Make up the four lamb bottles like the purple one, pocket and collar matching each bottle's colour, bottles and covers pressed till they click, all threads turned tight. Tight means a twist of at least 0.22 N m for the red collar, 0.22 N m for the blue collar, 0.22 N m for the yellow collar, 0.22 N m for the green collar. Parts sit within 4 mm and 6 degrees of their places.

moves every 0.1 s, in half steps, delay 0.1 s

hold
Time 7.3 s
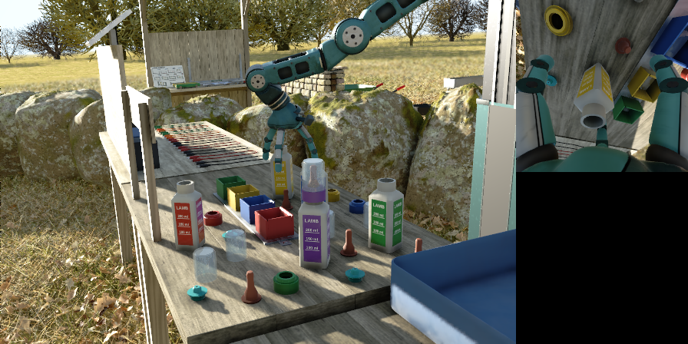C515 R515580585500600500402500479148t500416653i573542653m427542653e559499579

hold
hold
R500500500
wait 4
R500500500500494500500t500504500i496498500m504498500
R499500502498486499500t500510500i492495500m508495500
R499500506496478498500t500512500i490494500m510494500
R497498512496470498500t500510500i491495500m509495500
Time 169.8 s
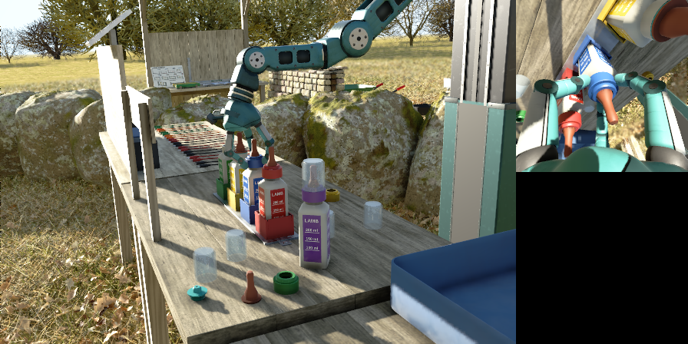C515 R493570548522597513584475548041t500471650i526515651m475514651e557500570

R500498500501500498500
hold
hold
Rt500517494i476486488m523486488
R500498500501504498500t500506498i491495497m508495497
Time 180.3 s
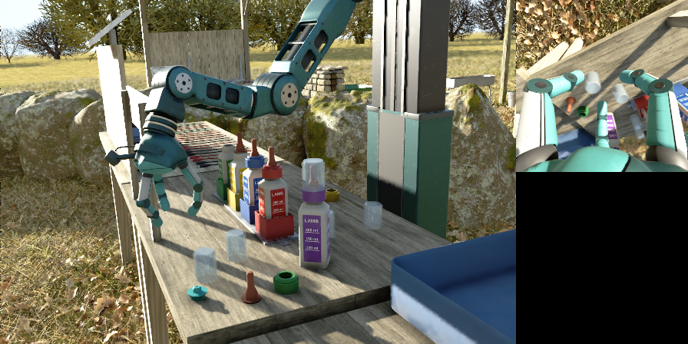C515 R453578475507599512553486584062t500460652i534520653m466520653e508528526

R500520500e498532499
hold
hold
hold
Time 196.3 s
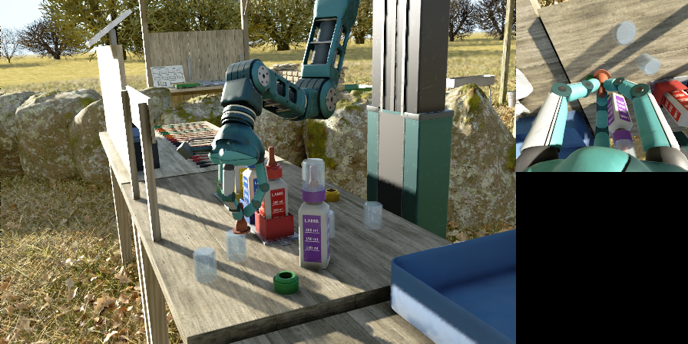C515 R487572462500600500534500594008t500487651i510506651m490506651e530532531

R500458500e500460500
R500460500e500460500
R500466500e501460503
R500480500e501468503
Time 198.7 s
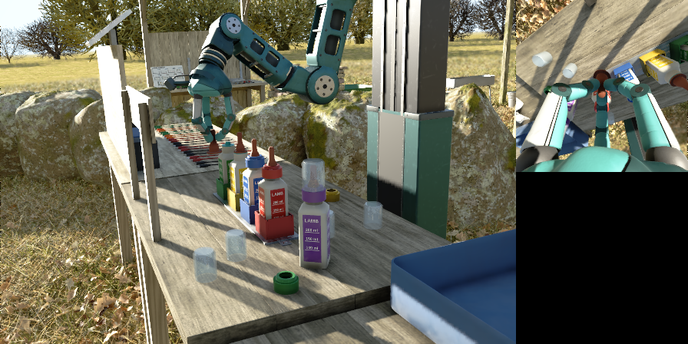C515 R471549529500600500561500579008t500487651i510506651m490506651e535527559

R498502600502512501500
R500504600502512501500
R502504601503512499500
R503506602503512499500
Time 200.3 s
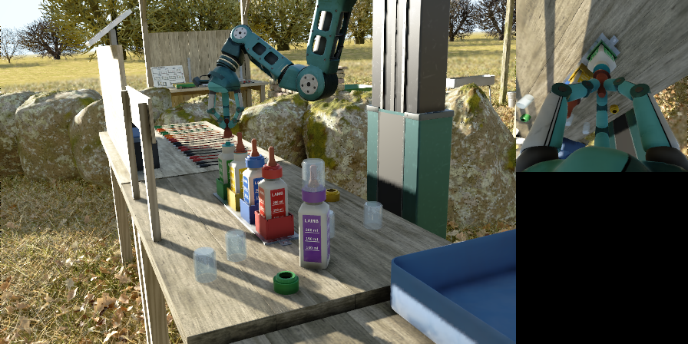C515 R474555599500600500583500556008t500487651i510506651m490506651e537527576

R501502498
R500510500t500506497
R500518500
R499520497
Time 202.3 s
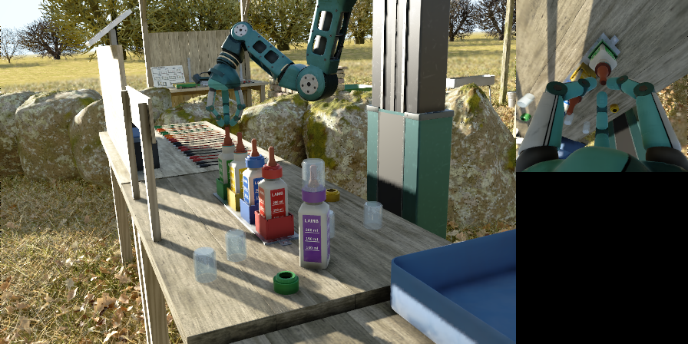C515 R474553598500600501582500557018t500482652i515509652m486508652e537527575

R503472408498490499500t500482501i517510501m483510501
R504492395498490499500
R502504392500490500500
R501516393500490500500
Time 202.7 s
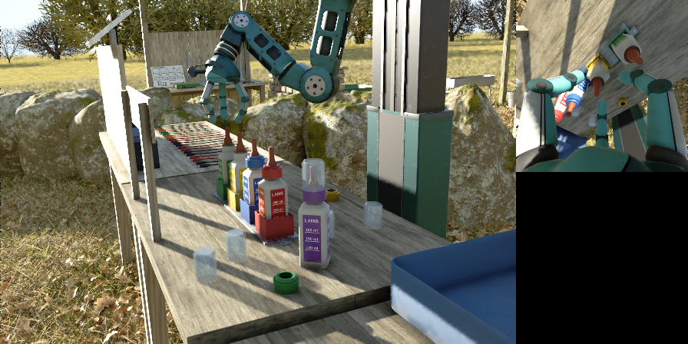C515 R475547577500600501578500563063t500460653i534520653m466520653e538528570

R500524395498492499500
R499528397498492499500
R499532397497492501500
R499534397497492501500
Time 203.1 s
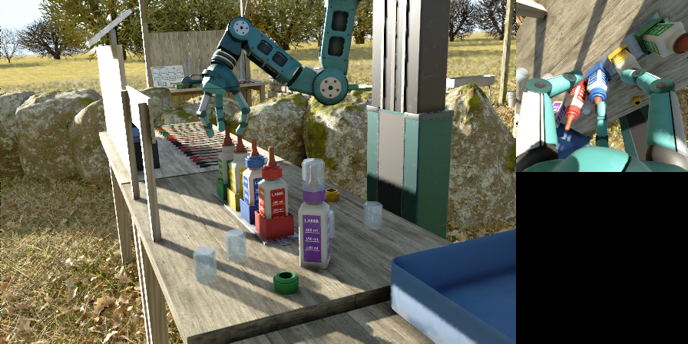C515 R475552554501600501573499568066t500459653i536521653m465520653e543529565

R498536399500492500500
R497538398499492502500
R494538399497492501500
R494538399497492501500
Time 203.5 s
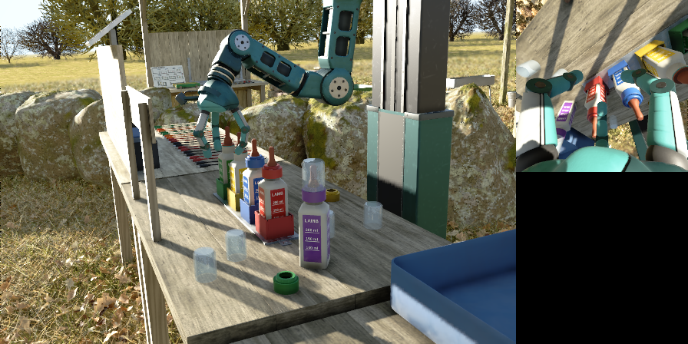C515 R474560531500600501569499572066t500459653i536521653m465520653e544529562

R492538398497492501500
R491538400498492499500
R489538399500492500500
R489538399499492502500
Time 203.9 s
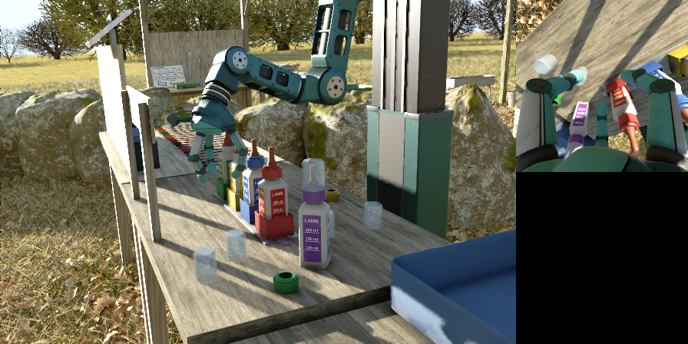C515 R473569509501600501564499577066t500459653i536521653m465520653e539528556

R488538399497492501500
R487538400497494501500
R486542402497494501500
R485548409497492501500
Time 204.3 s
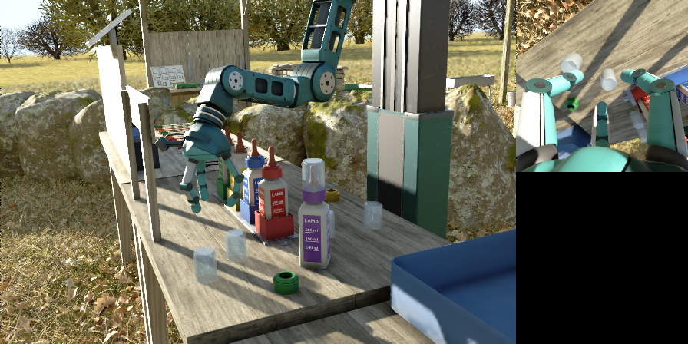C515 R471577487500600501560499580066t500459653i536521653m465520653e531524546

R486550417497492501500
R489548445
R492540473500498500500
R495522491
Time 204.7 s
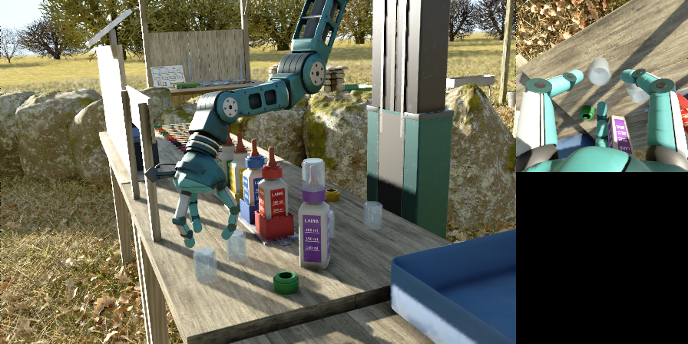C515 R468588471500600501556499583066t500459653i536521653m465520653e523518533

hold
R498500504497500501500
R499500502
hold
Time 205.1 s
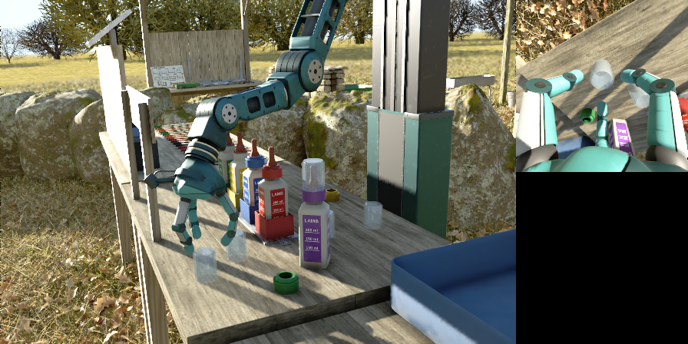C515 R468590471500600500556500583066t500459653i536521653m465520653e522516532

hold
hold
R499512502t500505500i495497500m505497500
R497526501
R497532501t500505500m505497500
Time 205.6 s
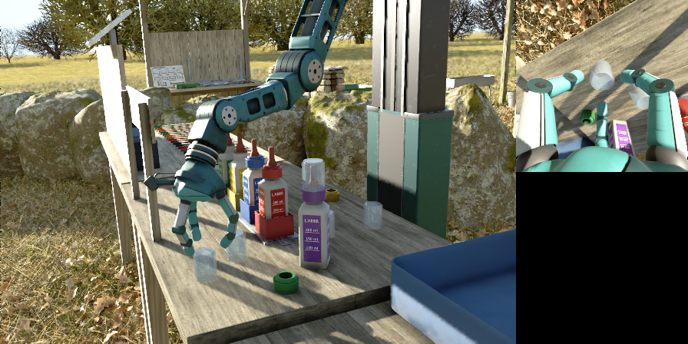C515 R468592471500600500556500583061t500461653i534519653m467519653e522516532

R498534499t500505500i495497500m505497500
R500532500t500505500i495497500m505497500
R500524500t500505500m505497500
R502516501t500505500i495497500m505497500
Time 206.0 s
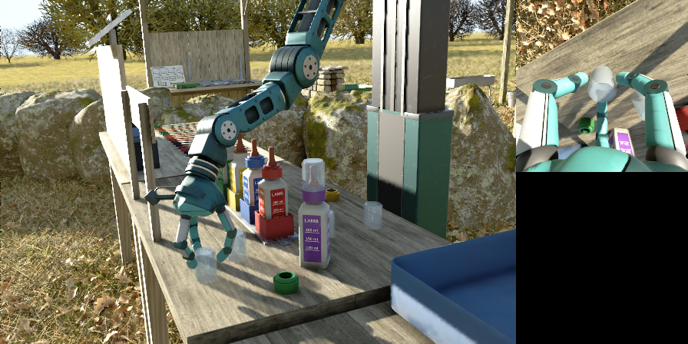C515 R468599471500600500556499583047t500467653i528516653m473516653e519514529

R500508500t500505500i495497500m505497500
Rt500502500m502499500
Rt500508497i490494496m511494495
Rt500524489i471483483m530483482
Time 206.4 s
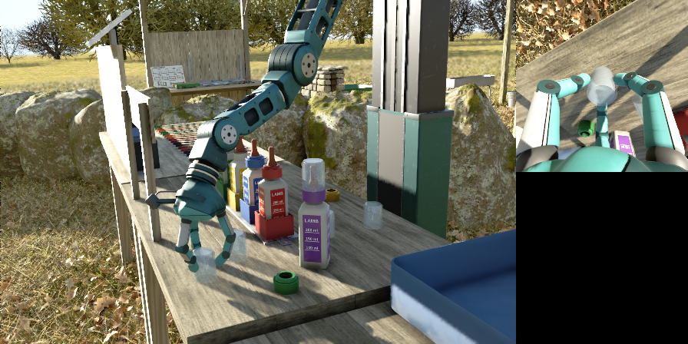C515 R468600471500600500556500583041t500470653i525514653m475514653e518513528

R502500501t500537478i457475466m543475465
R503486503500498500500t500540475i455474461m546474460
R506468507499494502500
R515448520499490502500t500538476i456475462
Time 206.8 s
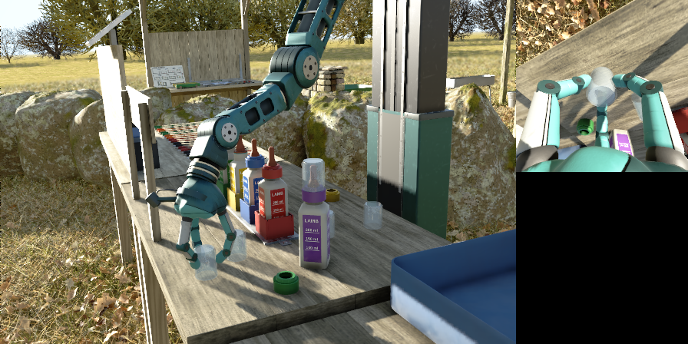C515 R468598471500600500555500584037t500473652i523513651m477513652e519514529

R525434533497486501500
R532426542498484499500
R535422546500484500500
R535420546500484500500
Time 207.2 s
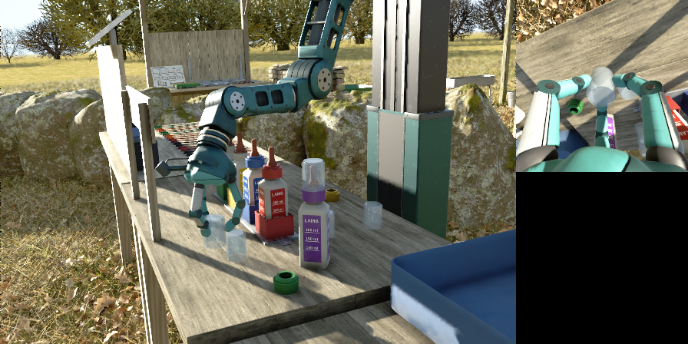C515 R474584479499600499545502589037t500473651i523513651m477513652e528522540

R535420546501484498500
R535420546503486499500
R535420544503486499500
R535420546502486496500
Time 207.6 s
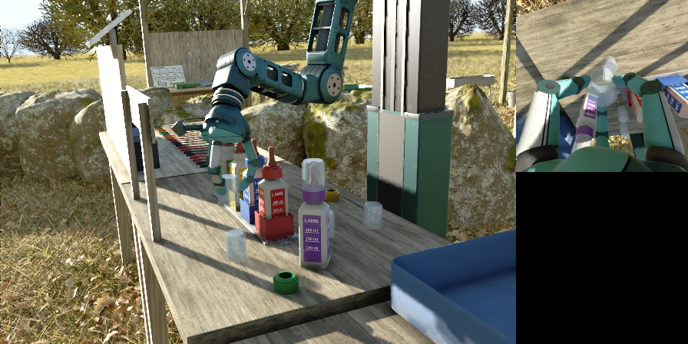C515 R482566489498600499535502594037t500473651i523513651m477513652e535526548

R534420548502486496500
R535424550503486497500
R538428554503488499500
R541438561501488498500
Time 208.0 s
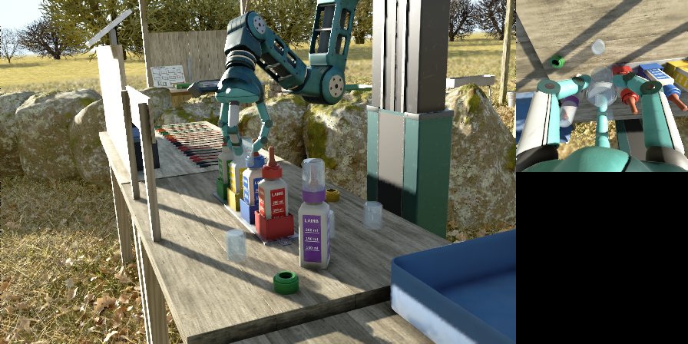C515 R489549499499600499525501597037t500473651i523513651m477513652e537527552

R546452570503486497500
R548474575503486497500
R546498575501486498500
R534514556501488498500
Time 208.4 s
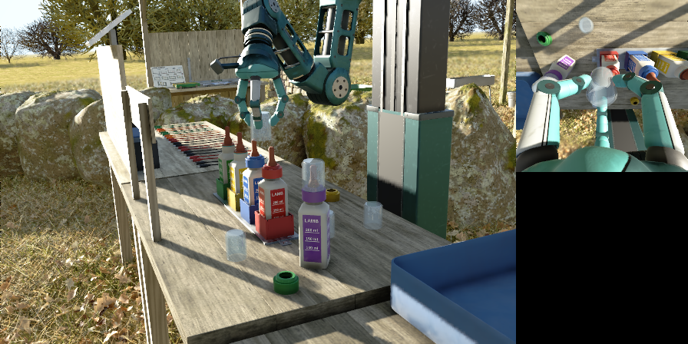C515 R500540515499600500515500599037t500473651i523513651m477513652e541528557

R522520536
R510514517503496499500
hold
R499502497501500498500
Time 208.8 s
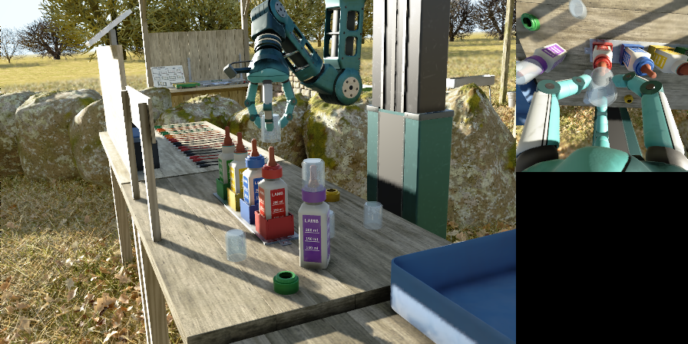C515 R504543522500600500510500600037t500473651i523513651m477513652e550529563

hold
hold
R499512502
R501530503
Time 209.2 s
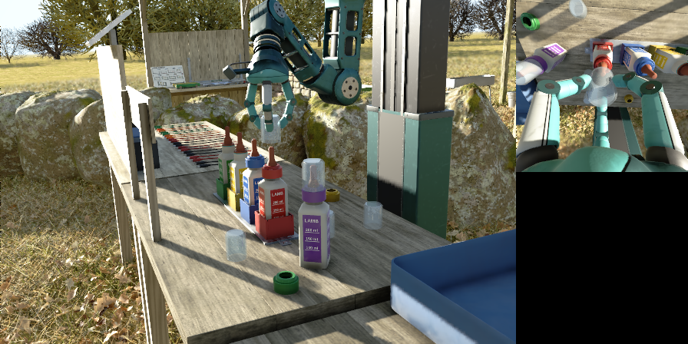C515 R504544522500600500510499599037t500473651i523513651m477513652e549529563

R501542503
R500546500
R500544500
R500542500
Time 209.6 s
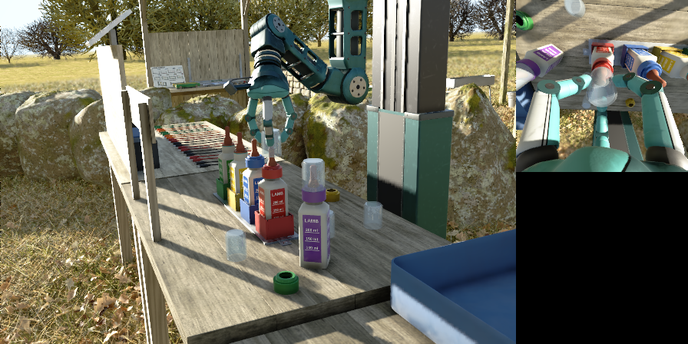C515 R504553522501600501510499599037t500473651i523513651m477513652e555529565

R500540500
R500536500
R500528500
R503530499
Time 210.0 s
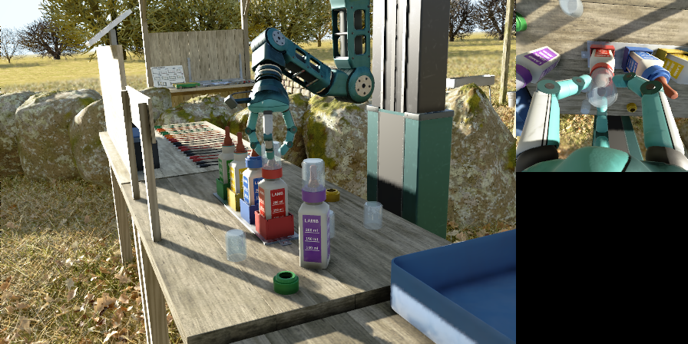C515 R504559522500600500510500599037t500473651i523513651m477513651e558529567

R503530499
R501530498
R501522498
R503510499i457475464m545474463
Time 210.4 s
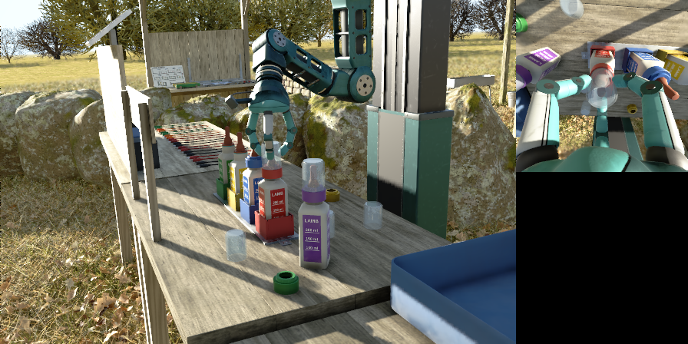C515 R504560522499600499510501599037t500473651i523513651m477513651e559529568

R503502499
R503494499
R503492499
hold
